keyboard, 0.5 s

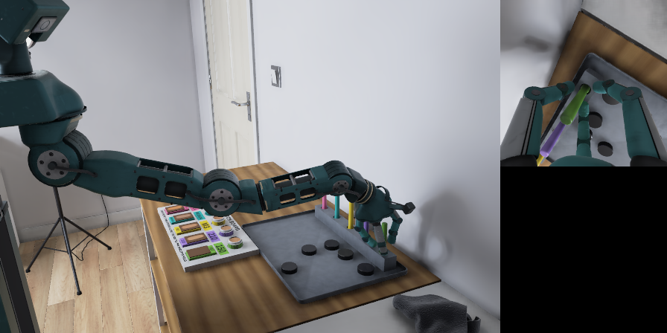R 305 551 956, 28 96 9, -90 29 -32, 34, tips 0 -25 153, 22 13 152, -22 13 153. Base. Camera 618, -2 32 95, 100 6 0

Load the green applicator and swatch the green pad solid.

> f2 x11 thumb 0 6 0 index -4 -2 0 middle 5 -3 0
